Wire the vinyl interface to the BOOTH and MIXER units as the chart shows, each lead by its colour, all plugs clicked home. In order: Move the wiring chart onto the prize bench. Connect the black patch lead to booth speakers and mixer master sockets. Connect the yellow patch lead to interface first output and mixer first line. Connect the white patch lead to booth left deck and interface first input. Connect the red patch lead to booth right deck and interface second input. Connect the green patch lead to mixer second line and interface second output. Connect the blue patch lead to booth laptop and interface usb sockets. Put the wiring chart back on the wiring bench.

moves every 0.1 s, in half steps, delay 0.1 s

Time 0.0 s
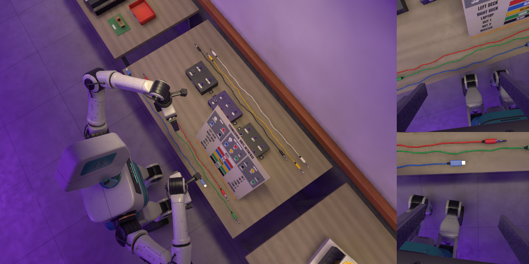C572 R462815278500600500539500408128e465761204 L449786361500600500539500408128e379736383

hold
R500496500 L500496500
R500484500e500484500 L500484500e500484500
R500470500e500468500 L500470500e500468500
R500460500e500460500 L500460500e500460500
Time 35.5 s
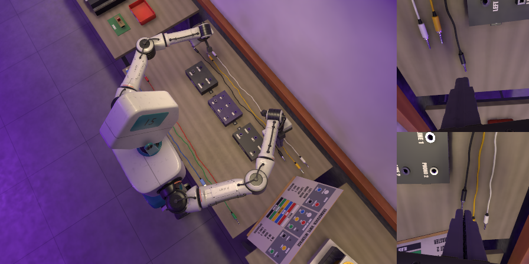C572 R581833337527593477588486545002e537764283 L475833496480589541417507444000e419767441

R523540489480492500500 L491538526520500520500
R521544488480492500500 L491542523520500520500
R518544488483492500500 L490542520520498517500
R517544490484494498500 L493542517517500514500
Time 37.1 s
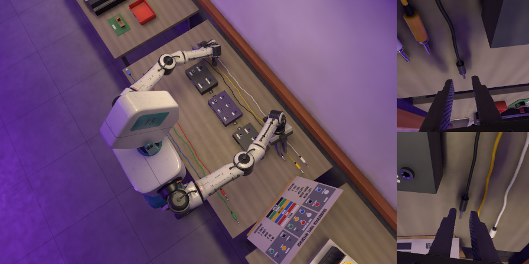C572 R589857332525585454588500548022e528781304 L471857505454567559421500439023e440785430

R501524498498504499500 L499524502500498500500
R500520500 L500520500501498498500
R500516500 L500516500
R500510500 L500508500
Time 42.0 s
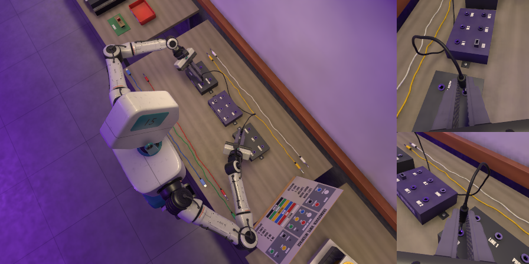C572 R534838359524552582596501472013e527793229 L481839438555573460441500419012e375777441

hold
R501506498501502498500 L500504500499500502500
R501510498 L501508498
R503510500503500500500 L501512498
R502510501 L500512500
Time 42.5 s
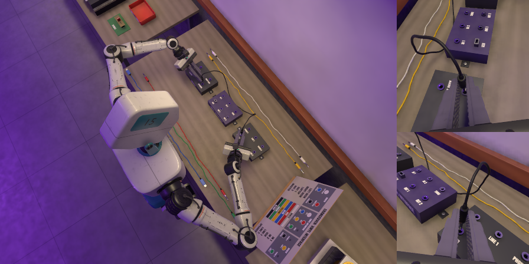C572 R534840359525551582596500471013e526795229 L482840438554574459441499419012e375777441

R500512500 L500512500
R500510500 L500510500
R500510500 L499510502
R500508500 L500510500
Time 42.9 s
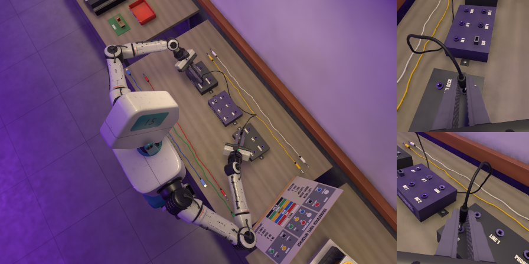C572 R535842359524550583596501472013e526796229 L482842438554574459441499419012e376778441

R500504500
hold
hold
hold
R500512500 L500512500e502494501
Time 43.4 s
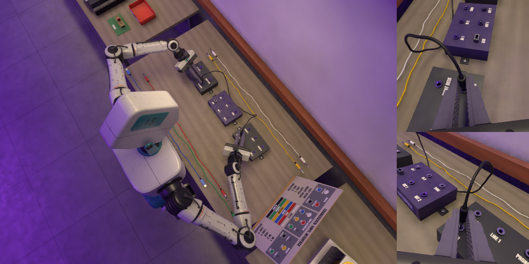C572 R534843359524551583596501471013e526797229 L481844438554574459441499419012e376778441

R500522500501500498500 L500522500
R500530500 L503530500
R500538500 L503536500
R501536498 L503536500
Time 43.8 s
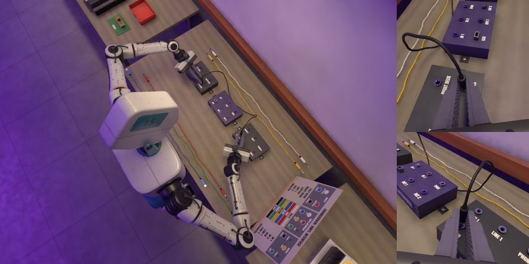C572 R534846359525549584596500472013e525799229 L481846438554573459441499419012e376778441

R502542501495500504500 L503542500
R502540501 L503534500
R501532498 L503534500
R501534498
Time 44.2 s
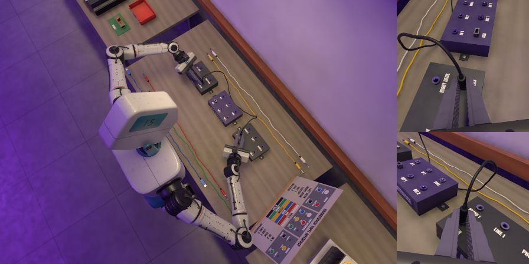C572 R534849359525548584596499472013e524801229 L481849438555572459441499419012e377779441

R501532498e505498506 L503532500
R501520498 L500520500
R501508498 L500508500
R501504498 L500506500
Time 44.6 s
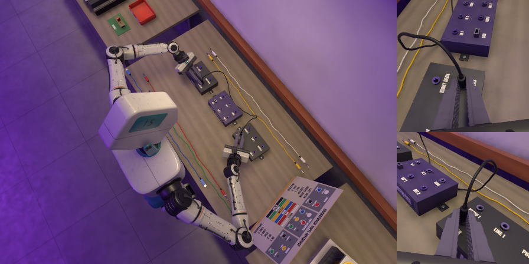C572 R534849359525548584596499472013e524800229 L481849438555572459441499420012e377779441

hold
hold
R501502498497500500515 L500502500500500503515
R501500498 L500500500
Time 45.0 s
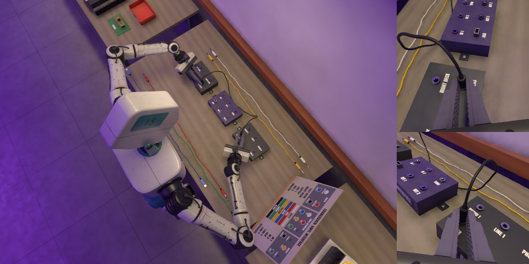C572 R534849359524549583596500472013e525799229 L481849438555573459441499419012e377779441

hold
hold
hold
R499500502500500500500
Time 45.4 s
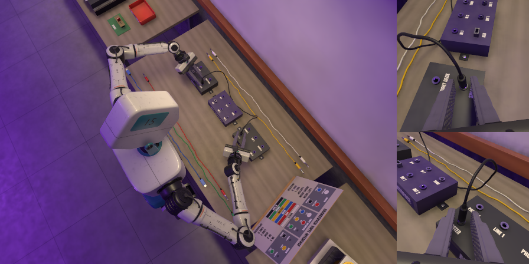C572 R535849359524550583596500472028e525799229 L481849438554573459441498419027e377779441

R499500502
hold
hold
R499478484497500500500 L491476509502500501500
R502456467494498498500 L483448520505500504500
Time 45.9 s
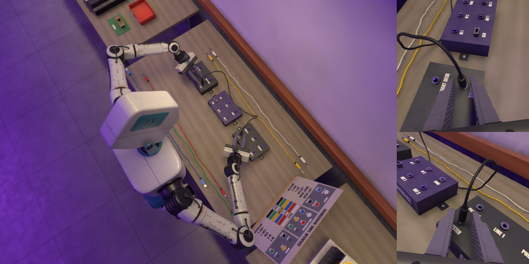C572 R535848359524550583596500472028e525799230 L481849438554574459441498419027e377779441

R513444458484494496500 L482434529510504507500
R527440455475490494500 L489432532513506512500
R537444462470488493500 L497442532517506517500
R541454468469486492500 L503452530520506517500
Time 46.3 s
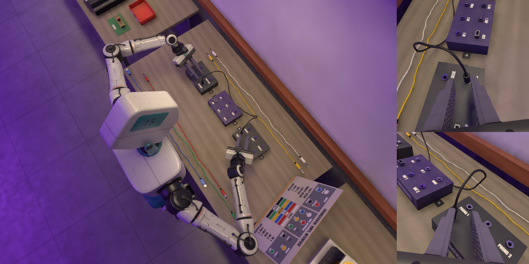C572 R538837350523559578597494476028e526785224 L478836444549579463439501421027e376775441

R544462473467486491500 L507462527518506516500
R546466477467488491500 L509468526518506516500
R546468481466488493500 L511472525520506517500
R546470481466486493500 L511476525520506517500e549480508
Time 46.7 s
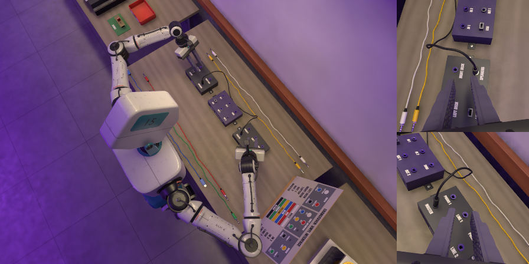C572 R547828344520575563598483489028e529774226 L479826450537589473435504424027e384773443

R547476479467488491500 L511480525518508516500
R548482481467488491508 L511482525518508516509
R550486479467488491500 L511488525520506517500
R551488477467488491500 L510492527520506517500
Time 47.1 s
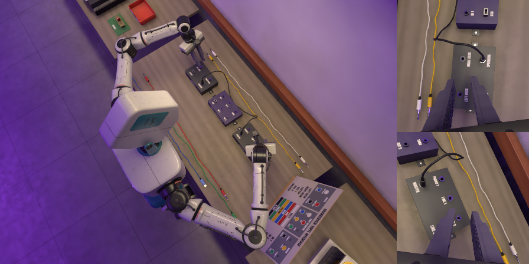C572 R558822339520587544597476504028e534767235 L482821456524596485430506429027e395769444

R549492476468488489500 L510494527520506517500
R549496476468488489500 L511496530520506517500
R552502476467488491500 L511502530520506517500
R552504476467488491500 L511506530518506516500
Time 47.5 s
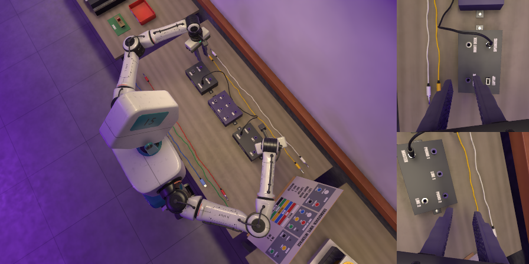C572 R569820334523595524594473520036e537763245 L484820462511599499426508433036e405766444

R550510475468488489500e506482546 L511510533519506514500
R551512473468488489500 L511514533521506515500e539488491
R554516473467488491500 L511516533520508517500e540492489
R554520473467488491500 L510518534520508517500e540500489
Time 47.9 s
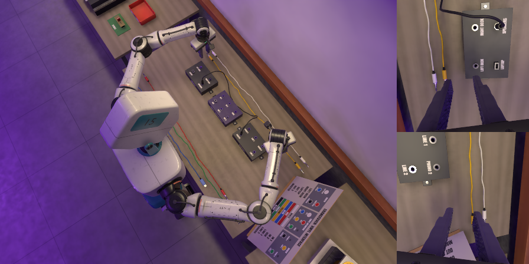C572 R580822328527596502589474536036e538760255 L486822469499599514422508438036e415765442

R551526473468488489500 L510526534518506516500e538502488
R551528473468488489500 L510528534519506514500e538504488
R550530475468488489500 L511530533521506515500
R549534476470488491500 L511534533520506517500
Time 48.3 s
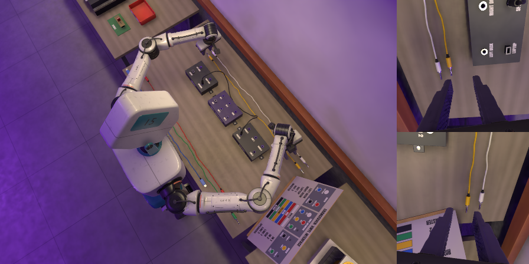C572 R591827323533593483584478549036e539760266 L488826476489596526418506443036e424765440

R548538478470488491500 L511538533520506517500
R546542481468488489500 L511542530519508514500
R541546485468488489500 L510546527519508514500
R534550487471488492500 L510550524518506513500
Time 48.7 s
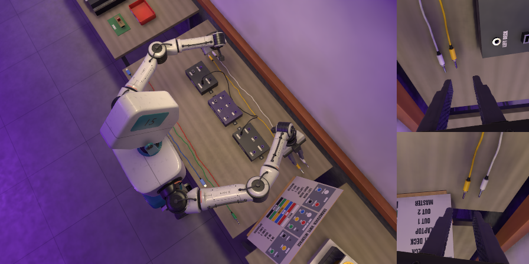C572 R603836317543583463577488562036e538766277 L491836484478588543414504448036e434769435

R529550491476488492500 L509550519516504512500
R522548494479490492500 L507548515515504511500
R514544498482492494500 L507544510511504508500
R509538501486494495500 L505538506508504506500
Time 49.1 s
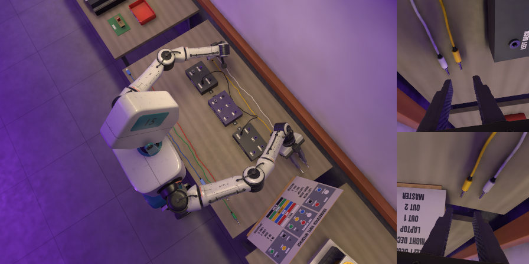C572 R609847314551571451572497570036e536775288 L493847488471579554412501452036e442777430

R506522502 L502522504
R502506501 L502506501
R498500499500500500500 L500500500500500500500
hold
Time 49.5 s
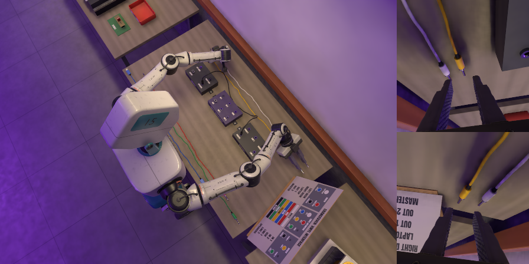C572 R611852315553567448570500572036e534780292 L493852489470577557412501453036e445780427

R500500500
R500502500500500500494 L500502500500500500489
R500510500 L499512502
R500522500 L500524503
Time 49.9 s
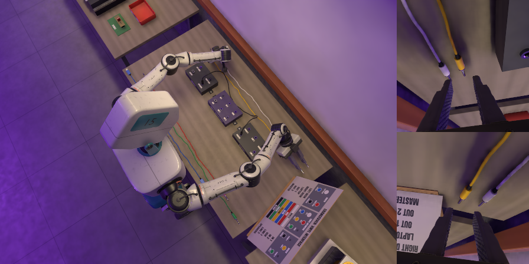C572 R611852314553567448570500572034e534780292 L493852489470576557412501453036e445781427

R502528501500502500500 L502530501499502502500
R502530501 L502530501
R500526500 L500526503
R500522500 L502522501
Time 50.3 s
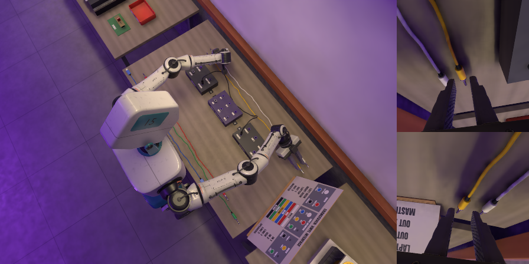C572 R611858314553567448570500571030e532784295 L493859490470577557411499454025e447784425

R500520500 L501520498
R500518500 L500516500
L499510502
L500504500
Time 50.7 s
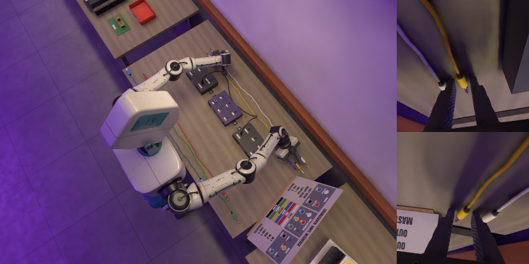C572 R611862314553567448570500571030e531788297 L494862490470577557411500454025e448787423

hold
R500502500500500500471 L500502500500500500475
hold
hold
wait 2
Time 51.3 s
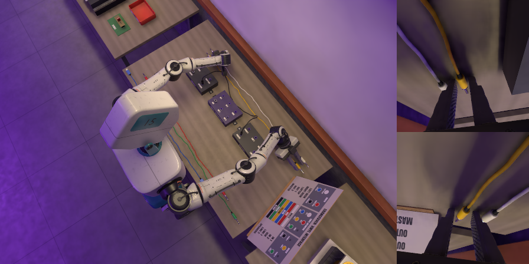C572 R611862314553567448570500571026e530788297 L494863490470576557411500454013e448787423

hold
hold
hold
R495474504506504502500e512468484 L500474493496496495500
R489444509515508503500e526440464 L502446484491494489500
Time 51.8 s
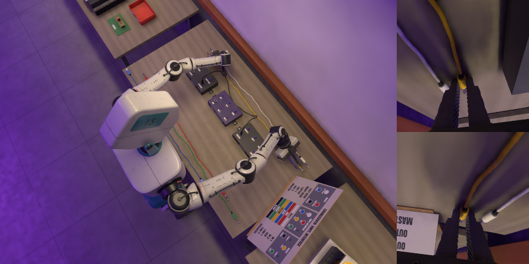C572 R610862315552567448571500571013e530788297 L493862489470577557411500454012e449787423

R480420510521510505500e531430451 L503422475487490481500
R473414513527514507500e526430447 L505414466484486478500e455436539
R474418516529516508500 L506416460482484477500
R473426517530516509500 L507426456481484474500
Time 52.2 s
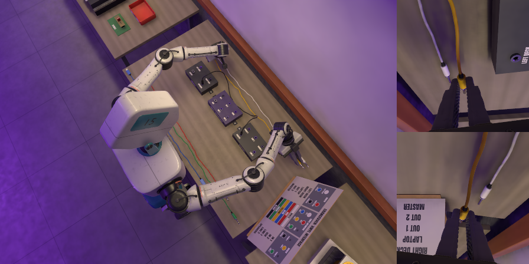C572 R606845318546578457576490564013e536773287 L495845483478586547416508446012e439776432

R469436519531516508500 L508436454480484473500
R469442519531518508500 L508442454480484473500
R470452521530518509500 L508450451481484474500
R472458522532516511500 L509456453481484474500
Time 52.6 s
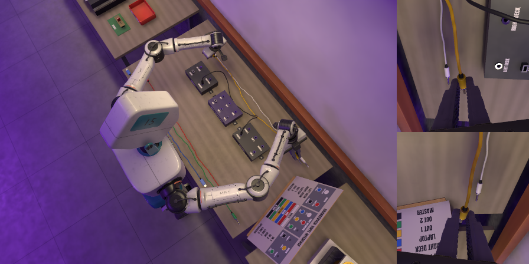C572 R599831322536589472585482550013e539764277 L496831473492594532426516435012e429768438

R470464521531516508500 L509462453479486475500
R470466521531516508500 L509466450480486473500
R472470522531516508500e499488457 L510470448481484474500
R471472523531516508500e497488456 L510472448481484474500
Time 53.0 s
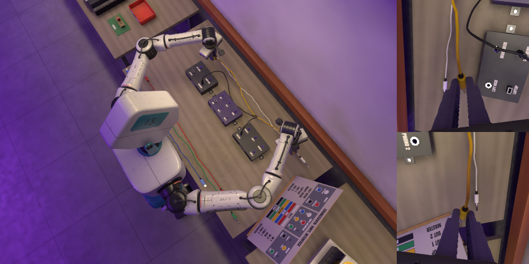C572 R593824326529595488590477536013e539761268 L498824463507598520436520426012e419767441

R468476524531516508500 L511474447480486473500
R468478524532514511500 L511476444480486473500
R465480524532514511500 L510478441481486474500e458502507
R464482526531516508500 L510480438481486474500e454502506
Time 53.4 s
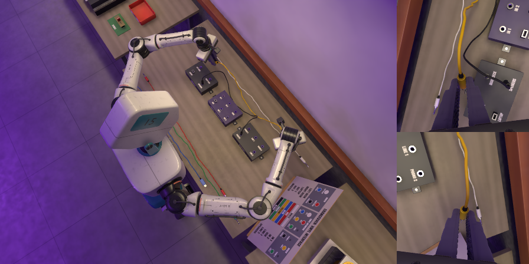C572 R586818331523597508595476519013e539760258 L501818451526596508450520416012e410768443

R463484528531516508500 L510482435480486473500
R460486528531516508500 L511486434480486473500
R456492530533516509500 L513492428479486475500
R454498533533514509500 L513496421480486473500
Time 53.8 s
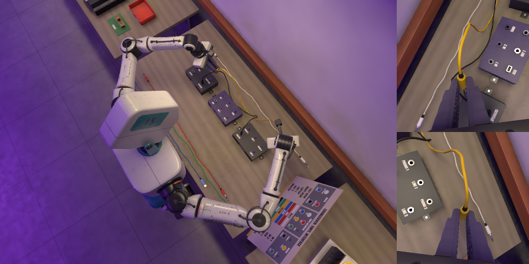C572 R578814337520594529598479501013e538762249 L503814437544590499464517408012e400770444

R450504535531514508500 L512504415481484474500
R444512536531516508500 L513510411481484474500
R444526536531516508500 L513524406481486474500
R447538536529514508500 L511538409481488474500
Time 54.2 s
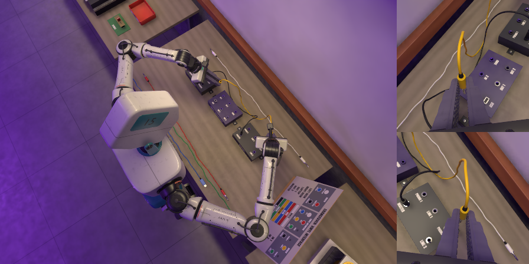C572 R565816346520584551598488482013e535767240 L506815416564577493480508402012e393774444

R453552531524510508500e492528480 L509552423484490478500e496532495
R462562525521508505500e492528484 L507564439487492483500e504536495
R474566516515506503500 L506566457491494489500e504538495
R484564508508504503500 L503562475495496494500
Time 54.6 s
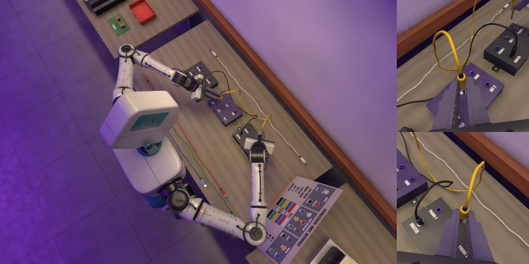C572 R556828352521575563596496473013e534774235 L508828399575565490488500401012e392781443

R492556504 L501556488
R497546500 L501544496
R500526500501500498500 L500526500501500498500
R500506500
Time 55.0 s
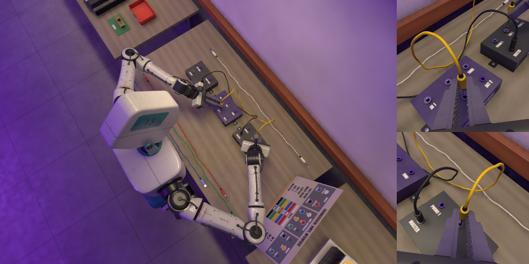C572 R554839353521573565596498472013e533780235 L508839397576564490489498401012e393788442

R498498499500500500500 L499500502
R500498500
hold
R500502500 L500504500
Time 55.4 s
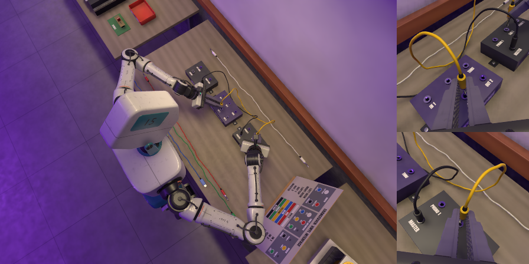C572 R554839353521573565596497472013e533780235 L508839397577563491489499401012e392789442

R500506500499500502500 L500508503502500501500
R500510500 L500512503
R500512500 L500512500
R500512500 L501510498
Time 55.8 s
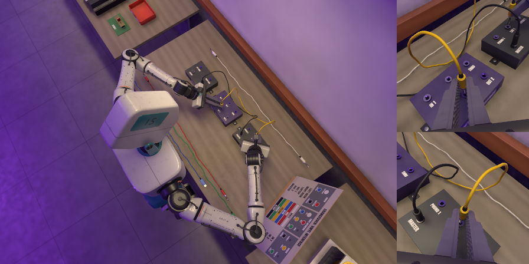C572 R554841353520574564596498472013e533781236 L508841397576564491489499401012e393789442

R500510500 L500510500
R500510500 L500510500
R500508500 L500508500
R500506500 L500506500
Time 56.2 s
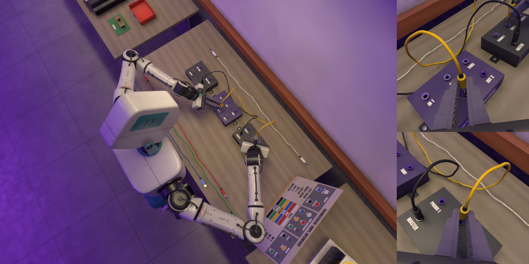C572 R554843353520574565596498472013e533782236 L508843397576564491489499401012e393790442

hold
hold
R500512500 L500510500500498500500
R500522500 L500522500
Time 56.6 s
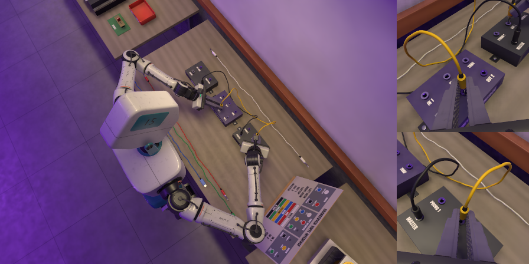C572 R554844353520574565596498472013e533782236 L508844397576564491489499401012e393791441

R501530498 L500530500
R502536501 L502536501500500503500
R500536500 L500536500
R502542501 L502542501
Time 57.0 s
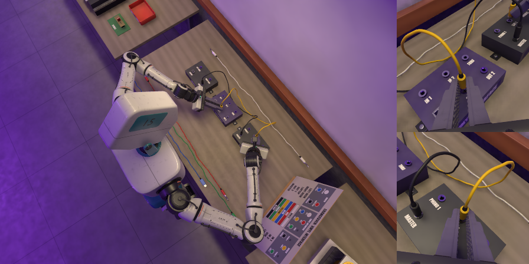C572 R554847353521572566596497472013e533784236 L508847397578563492489501401012e393793441

R503540500 L500540500
R501532498 L499532502
R501534498
R501532498 L499530502
